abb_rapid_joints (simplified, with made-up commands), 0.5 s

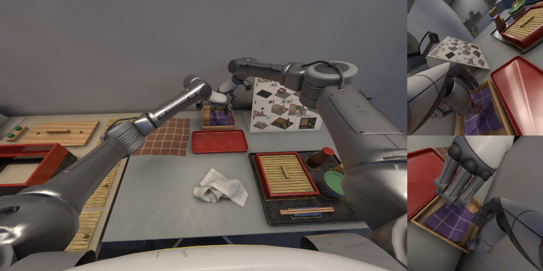R joints 82 38 -85 58 112 -53 -62, 811 -177 934, 20 -21 -96, 8 98 -20, 42, tips 14 22 134, 25 80 135, 7 80 135, -11 80 131. L joints 61 14 -47 77 69 -61 -29, 702 -125 941, 13 -12 -98, -9 99 -13, 41, tips 14 -22 135, 25 -80 136, 7 -79 136, -11 -80 131. Torso joints 759. Base. Head -3 50. Camera 135 -5 1452, 64 -3 -77, -5 -100 0
T_ROB_R: MoveAbsJ [81.8,37.6,-85.5,58.0,112.4,-53.2,-62.1], v10, fine, tool0;
T_ROB_R: g_MoveTo 41.5;
T_ROB_R: Set_thumb [13.9,21.9,133.7];
T_ROB_R: Set_index [24.7,79.6,135.4];
T_ROB_R: Set_middle [6.6,79.6,135.1];
T_ROB_R: Set_ring [-11.4,80.1,131.0];
T_ROB_L: MoveAbsJ [60.8,14.4,-47.2,76.7,69.4,-61.3,-29.3], v10, fine, tool0;
T_ROB_L: g_MoveTo 41.3;
T_ROB_L: Set_thumb [13.8,-22.0,134.6];
T_ROB_L: Set_index [24.8,-79.6,135.5];
T_ROB_L: Set_middle [6.6,-79.5,135.5];
T_ROB_L: Set_ring [-11.5,-80.2,131.2];
Set_torso [758.6];
Set_base [0.0,0.0,0.0];
Set_head [-2.9,50.0];

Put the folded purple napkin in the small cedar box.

T_ROB_R: MoveAbsJ [83.7,40.0,-88.5,62.9,113.1,-49.3,-51.0], v40, fine, tool0;
T_ROB_R: Set_thumb [13.9,21.8,133.5];
T_ROB_R: Set_index [24.7,79.9,135.4];
T_ROB_R: Set_middle [6.6,79.1,135.1];
T_ROB_R: Set_ring [-11.4,79.4,131.0];
T_ROB_L: MoveAbsJ [56.3,23.7,-46.5,90.0,61.6,-68.3,-10.8], v200, fine, tool0;
T_ROB_L: g_MoveTo 41.6;
T_ROB_L: Set_thumb [14.1,-21.7,134.6];
T_ROB_L: Set_index [24.8,-79.7,135.5];
T_ROB_L: Set_ring [-11.4,-80.3,131.1];
Set_torso [756.7];
Set_base [0.2,-0.1,0.0];
Set_head [-2.8,50.0];
